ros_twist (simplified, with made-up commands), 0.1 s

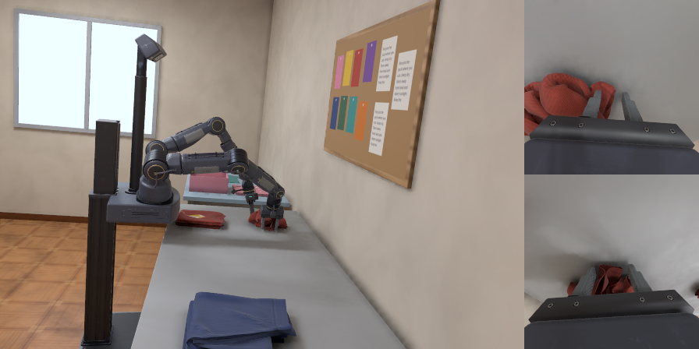R 638 -7 21, 5 37 -93, -99 14 0, 59. L 597 211 26, 23 -13 -96, 14 99 -10, 38. Base. Camera 33 -2076 642, 25 95 -16, 97 -24 10

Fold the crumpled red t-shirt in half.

right_twist: {linear: {x: 0.002, y: 0.002, z: -0.008}, angular: {x: 0.00, y: 0.00, z: 0.00}}
right_gripper: {position: 0.059}
left_twist: {linear: {x: 0.007, y: -0.003, z: -0.008}, angular: {x: 0.00, y: 0.00, z: 0.00}}
left_gripper: {position: 0.038}
cmd_vel: {linear: {x: 0.000, y: 0.000}, angular: {z: 0.00}}
